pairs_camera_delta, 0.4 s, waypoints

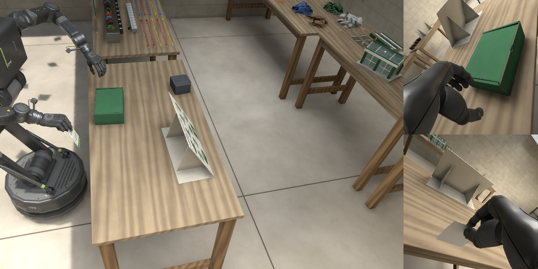R -645 -23 1560, 38 60 70, 92 -32 -23, 0, tips 15 42 123, 17 53 125, 6 45 63, -10 43 56, -22 42 51. L -652 -376 1990, 6 78 62, -81 -33 49, 50, tips 15 -14 125, 21 -79 126, 4 -79 126, -12 -80 122, -27 -82 109. Base. Camera 1324, 9 -71 -70

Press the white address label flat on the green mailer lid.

R: position x=+0 y=+1 z=+0 rotation rx=+0.1 ry=+0.0 rz=+0.0 thumb thumb_x=+3 thumb_y=+6 thumb_z=-2 index index_x=+1 index_y=-6 index_z=-2 middle middle_x=+0 middle_y=-1 middle_z=+1 ring ring_x=+0 ring_y=-1 ring_z=+0 little little_x=+1 little_y=+0 little_z=+1 | L: position x=+0 y=+0 z=+0 rotation rx=+0.2 ry=+0.0 rz=+0.0 grip=+1 thumb thumb_x=+0 thumb_y=+0 thumb_z=+0 index index_x=+0 index_y=+0 index_z=+0 middle middle_x=+0 middle_y=+0 middle_z=+0 ring ring_x=+0 ring_y=+0 ring_z=+0 little little_x=+0 little_y=+0 little_z=+0 | base forward=-10 left=+62 turn_left=-1.2
